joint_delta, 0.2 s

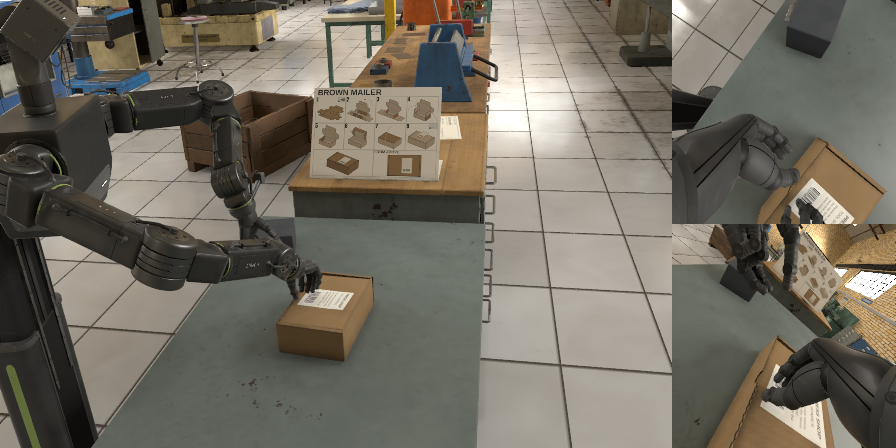R joints 70 26 -102 80 87 -20 -17, 544 11 100, 8 15 -99, 41 90 17, 13, tips 21 23 106, 18 48 106, 3 48 105, -10 48 102, -23 50 92. L joints 88 35 -114 116 57 -70 -118, 485 110 170, 75 -25 -62, 49 -42 76, 20, tips 12 -23 105, 19 -55 105, 5 -56 106, -8 -34 55, -18 -33 50. Torso joints 829. Base. Camera 647 -1323 900, -1 90 -43, 100 -2 -6

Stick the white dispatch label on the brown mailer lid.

R527547500566477485539495t493507499m500500500l500500500 L499500499501499500501500t500500500i500500500m500500500r500500500l500500500 B500500500
